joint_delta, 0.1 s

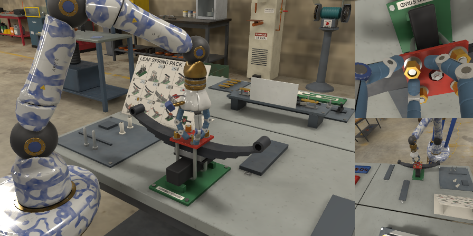R joints 30 16 -8 102 3 63 -85, 404 -254 1033, -1 1 -100, 69 72 0, 32, tips 0 -24 147, 21 12 147, -20 12 147. Torso joints 528. Base. Camera -306 -750 1441, 73 57 -38, 61 -79 -2

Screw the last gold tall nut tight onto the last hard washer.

R535498541500487499236498t500502500i498499500m502499500
